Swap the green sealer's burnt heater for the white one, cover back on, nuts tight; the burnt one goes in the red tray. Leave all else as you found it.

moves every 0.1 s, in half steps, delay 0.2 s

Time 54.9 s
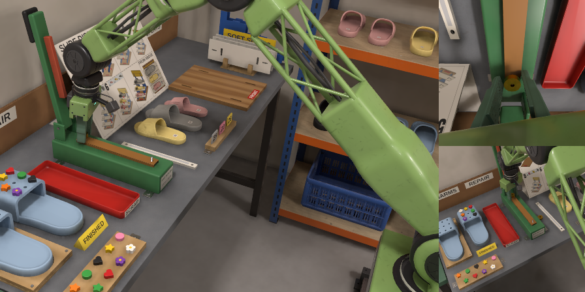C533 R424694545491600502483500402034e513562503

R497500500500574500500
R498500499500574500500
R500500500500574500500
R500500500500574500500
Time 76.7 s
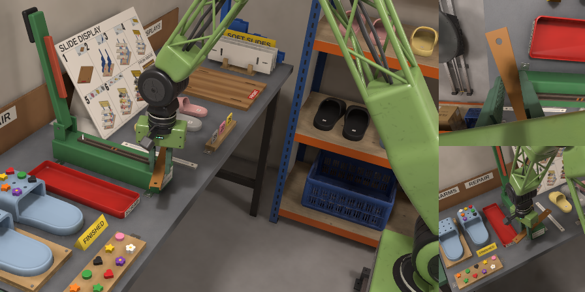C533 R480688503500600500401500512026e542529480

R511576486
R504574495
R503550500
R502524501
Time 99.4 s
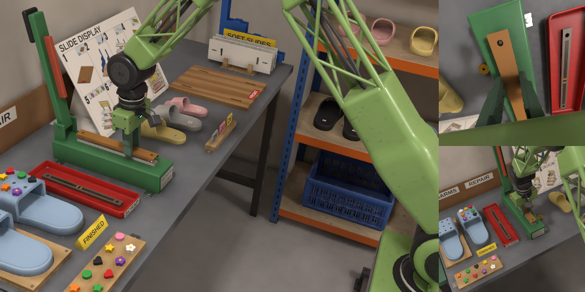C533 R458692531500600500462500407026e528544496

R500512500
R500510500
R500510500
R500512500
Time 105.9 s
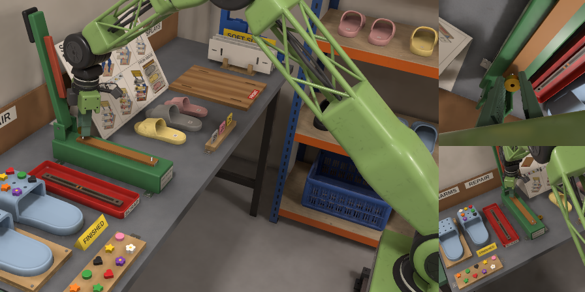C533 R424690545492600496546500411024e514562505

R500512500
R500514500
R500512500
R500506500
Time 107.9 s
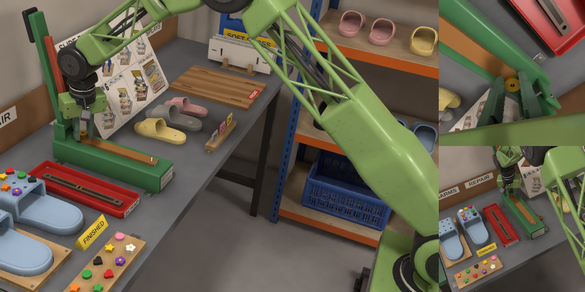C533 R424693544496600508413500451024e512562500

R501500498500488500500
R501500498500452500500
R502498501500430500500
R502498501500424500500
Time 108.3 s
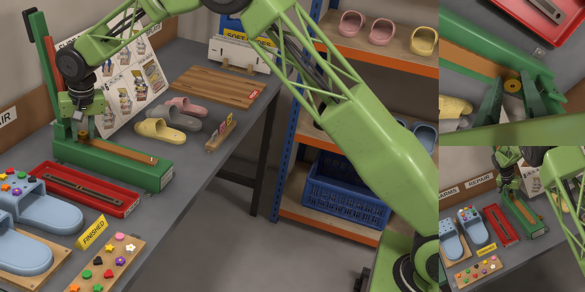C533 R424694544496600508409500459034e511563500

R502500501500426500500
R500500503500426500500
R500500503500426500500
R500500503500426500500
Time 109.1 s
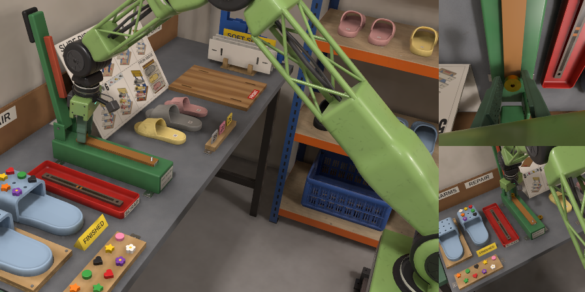C533 R424693545491600500503500400034e513562503

R499500502500444500483
R500500500500500500500
R500500500500550500500
R501500498500572500500
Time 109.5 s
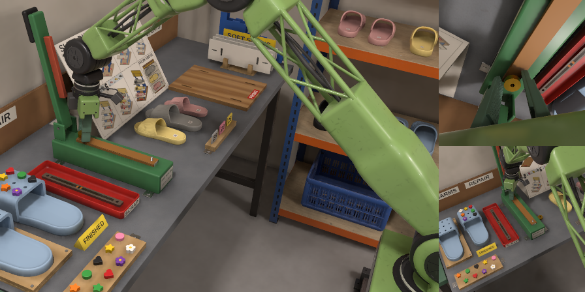C533 R424693545492600497535500406026e513563505

R500500497500576500500
R500500497500576500500
R500500497500574500500
R500500497500574500490
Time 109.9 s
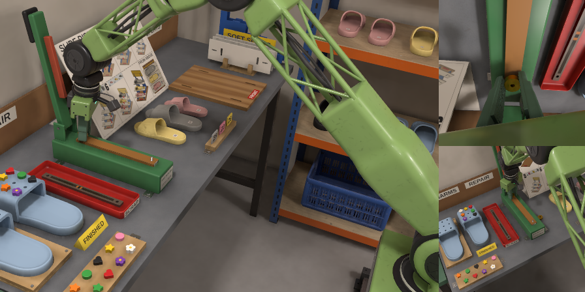C533 R424693545491600501488500401024e513562503

R498500499500574500500
R498500499500574500500
R498500499500574500500
R498500499500576500500
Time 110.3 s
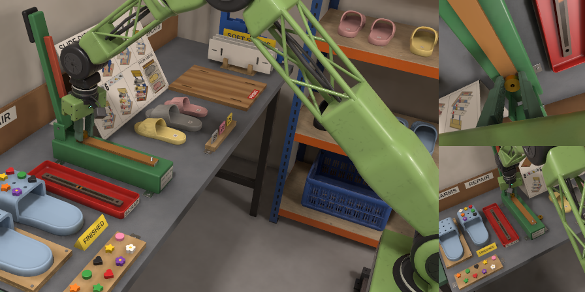C533 R424693545493600506438500422024e513562501

R498500499500574500500
R498500499500550500500
R500500500500520500500
hold
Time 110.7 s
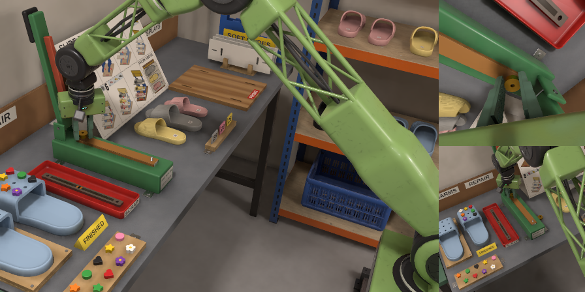C533 R424693544497600508406500466024e511563500

hold
R500500500500470500510
R500500500500438500500
R502500501500426500500
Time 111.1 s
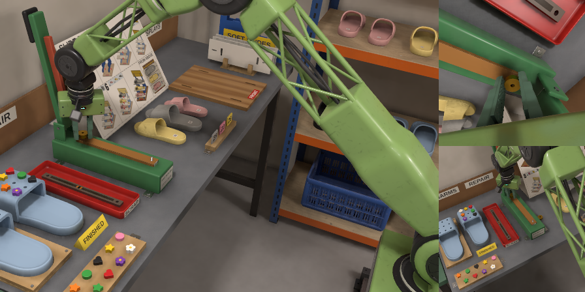C533 R424693544496600508408500460027e511563500

R502500501500426500500
R502498501500426500500
R502498501500426500500
R502500501500426500500
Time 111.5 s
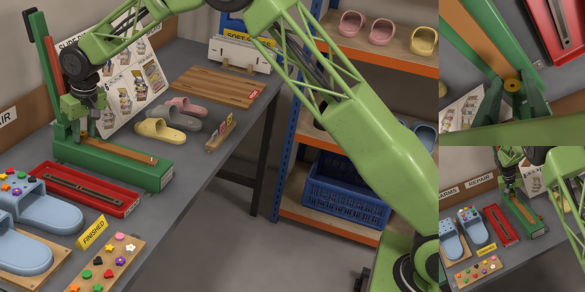C533 R424693544493600506437500422034e512562501

R500500503500424500500
R499500502500424500500
R500500500500426500500
R500500500500426500500
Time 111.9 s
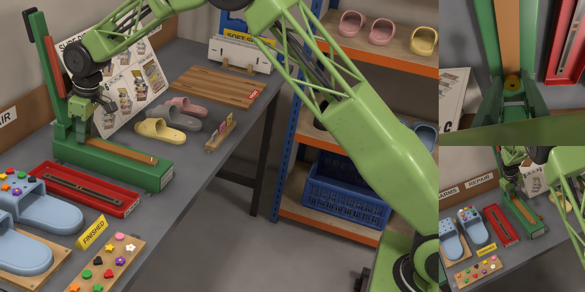C533 R424693545491600501488500401034e513562503

R499500502500426500483
R500500500500464500500
R500502500500524500500
R501500498500562500500
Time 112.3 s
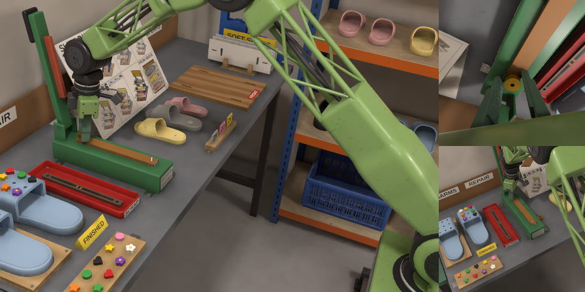C533 R424693545492600497539500408034e513563505

R501500498500574500500
R501500498500574500500
R498500499500574500500
R498498499500574500500
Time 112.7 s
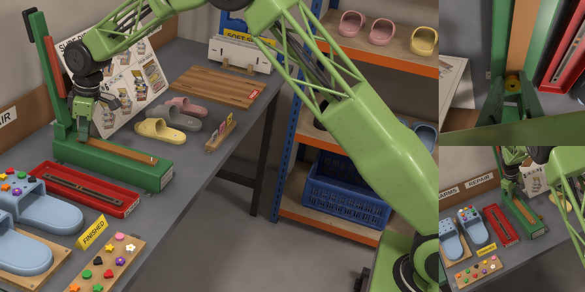C533 R424693545491600500496500400026e513562503

R498498499500574500500
R498498499500574500500
R498498499500576500500
R498498499500576500500
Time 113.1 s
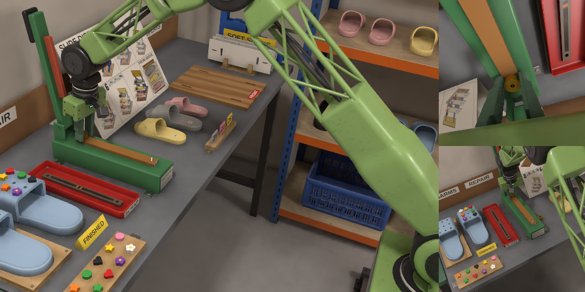C533 R424694545493600506439500421026e512562501

R498498499500574500500
R498498499499564502500
R500498500499538502500
R500498500500504500510
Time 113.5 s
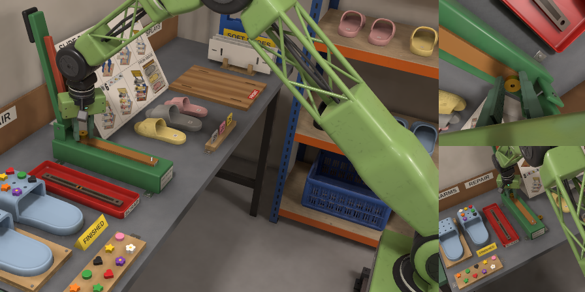C533 R424694544497600508409500458026e511563500

R500498500500464500508
R500500500499436502500
R502502501500426500500
R502500501500426500500
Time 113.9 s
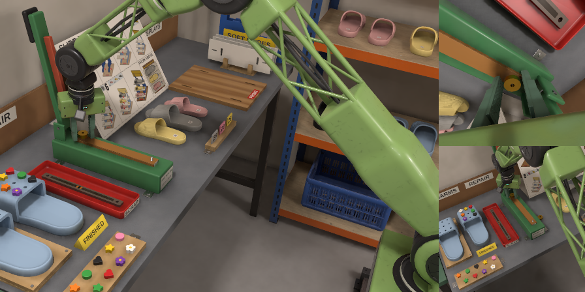C533 R424693544496600508413500451034e511563500

R502500501500426500500
R502500501500426500500
R500500503500426500500
R500500503500426500500
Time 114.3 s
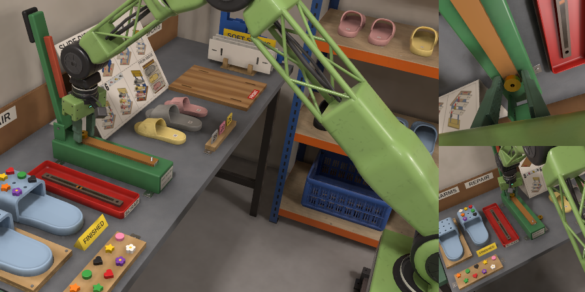C533 R424693545492600504451500413034e513562501

R500500503500426500500
R498500499500426500500
R500500500500424500500
R500500500500428500483
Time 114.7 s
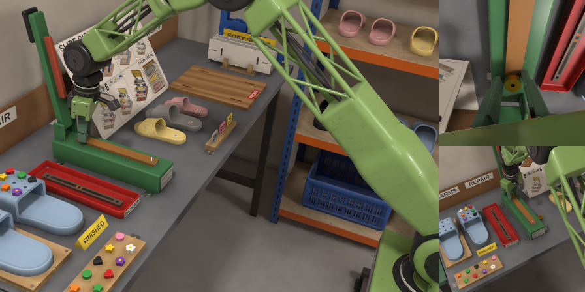C533 R424693545491600500504500400034e513562503

R500500500500476500500
R500500500500534500500
R501500498500566500500
R500500497500576500500
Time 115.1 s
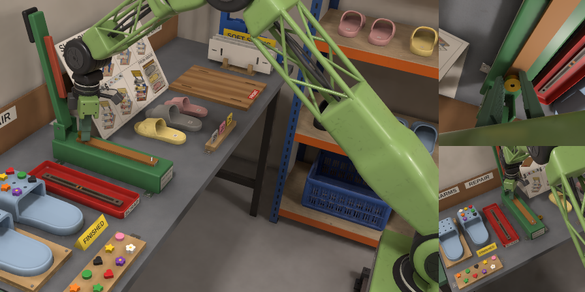C533 R424693545492600497534500406026e513563505

R500500497500576500500
R500500497500576500500
R498500499500576500500
R498500499499576502500
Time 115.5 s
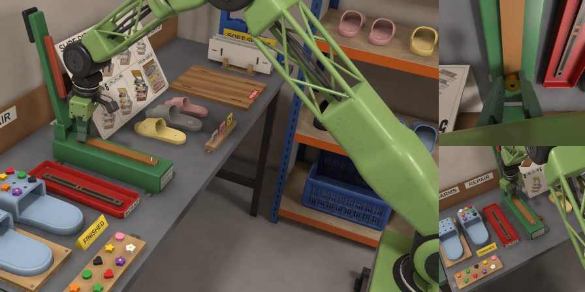C533 R424694545492600502480500402025e513562503

R498500499499574502500
R498500499500574500500
R498500499500576500500
R498500499499576502500
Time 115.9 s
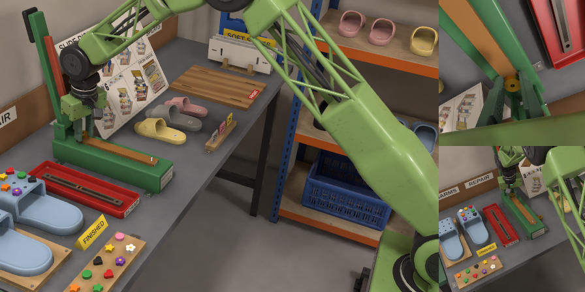C533 R424694544494600507427500432025e512562501

R498500499499560502500
R500500500500530500500
hold
R500500500500502500500
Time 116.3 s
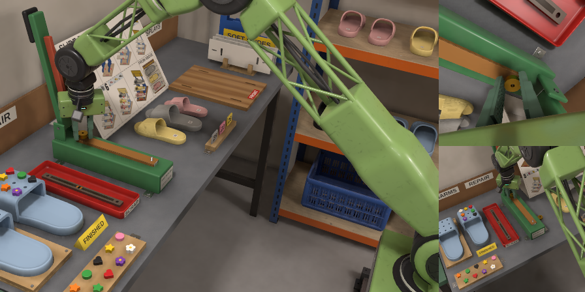C533 R424694544497600508405500467025e511563500

hold
hold
R500500500500468500510
R502500501500438500508
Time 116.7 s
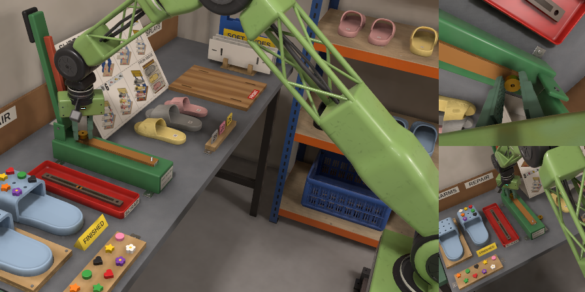C533 R424694544497600508405500468025e511563500

R502500501500426500500
R502500501500426500500
R500498500500426500500
R502498501500426500500
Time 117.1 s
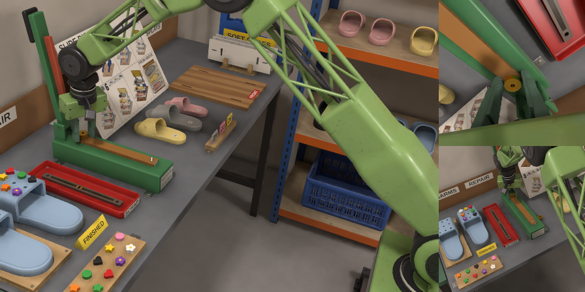C533 R424694544494600506432500427033e512562501

R502500501500426500500
R500500503500426500500
R499500502500424500500
R500500500500452500484
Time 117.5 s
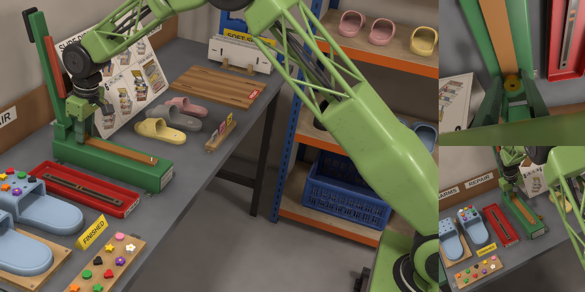C533 R424693545491600502480500402033e513562503

R500502500500512500500
R500500497500558500500
R500500497500572500500
R500500497500574500500
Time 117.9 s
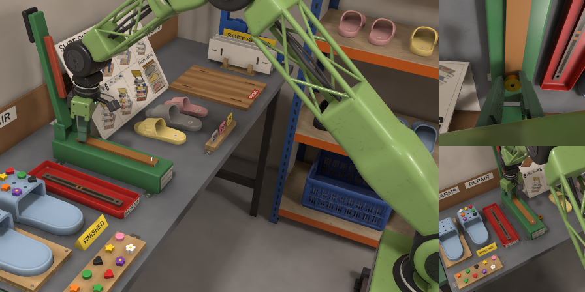C533 R424694545491600501488500401026e513562503

R498500499500576500500
R498500499499576502500
R498500499499576502500
R498500499499576502500
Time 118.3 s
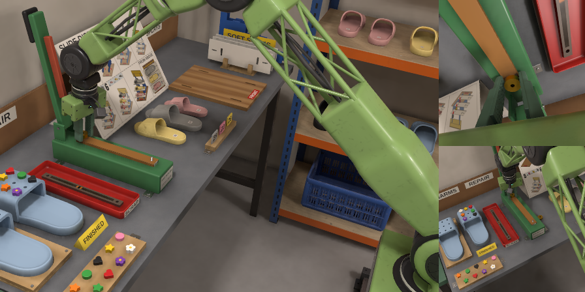C533 R424694544494600506433500426026e512562501

R498500499500574500500
R498500499500550500500
R500500500499518502510
R500500500499478502508
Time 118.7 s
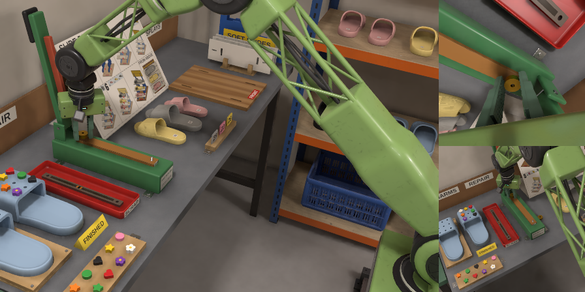C533 R424694544497600509407500464025e511563500

R502500501500446500500
R502500501500428500500
R500500500500424500500
R500500500500426500500
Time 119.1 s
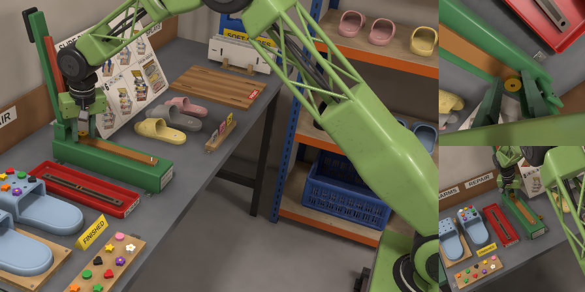C533 R424694544495600507417500445034e512562500

R502500501500426500500
R502500501500426500500
R500500503500426500500
R499500502500426500500
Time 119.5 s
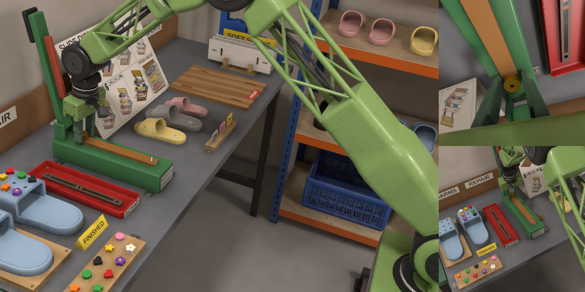C533 R424694545492600503465500406034e513562502

R500500503500426500500
R500500500500424500500
R500500500500424500500
R500500500500454500483
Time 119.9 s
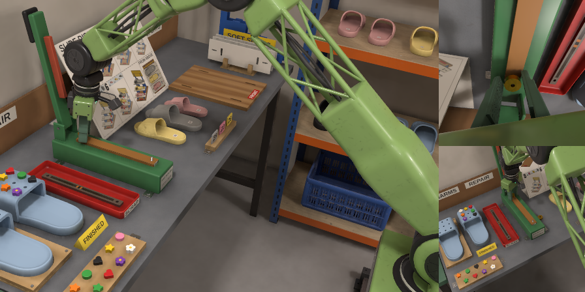C533 R424694545491600499513500401034e513562504

R500500500500512500500
R500500500500556500500
R501500498500574500500
R500500497500576500500
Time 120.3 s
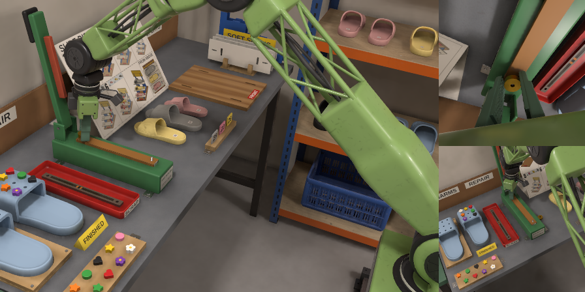C533 R424694545491600498527500404026e513563505

R500500497500574500500
R500500497500574500500
R498500499500574500500
R498500499500574500500
